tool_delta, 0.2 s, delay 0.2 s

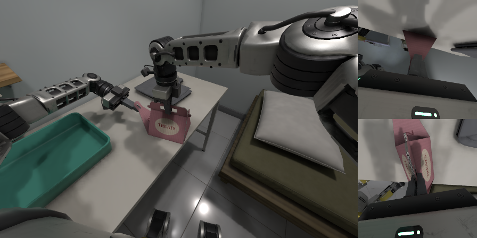R -40 315 354, 0 100 0, 31 0 95, 3. L -179 346 400, 85 44 -28, 31 -1 95, 0. Base. Head 11 46. Camera 430, 0 72 70, 100 0 0

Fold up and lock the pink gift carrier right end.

R500500501500500500497 L479500534501485500500 B500500500
